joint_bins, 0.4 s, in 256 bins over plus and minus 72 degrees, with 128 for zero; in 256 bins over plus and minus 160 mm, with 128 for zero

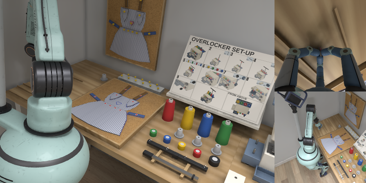R joints -56 35 118 -55 23 168, 266 360 -5, 24 -1 -97, 46 -88 12, 4, tips 0 -10 132, 10 5 132, -8 4 132. Torso joints 262. Base. Camera -525 -574 668, 78 40 -49, 50 -86 9

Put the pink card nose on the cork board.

127 128 130 126 128 131 17 128 123 129 134 132 131 123 129 129 128 128 128 128
